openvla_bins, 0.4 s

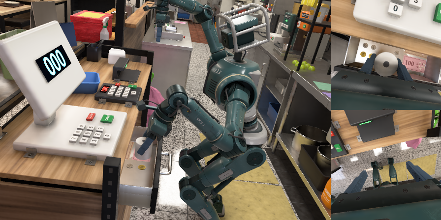R -34 -385 1518, -12 90 43, 4 -43 90, 110. L -76 118 956, -54 76 37, 2 -43 90, 55. Camera 1466, 12 -90 -43

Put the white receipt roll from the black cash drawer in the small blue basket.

128 128 128 128 128 128 255 131 76 117 128 128 128 104
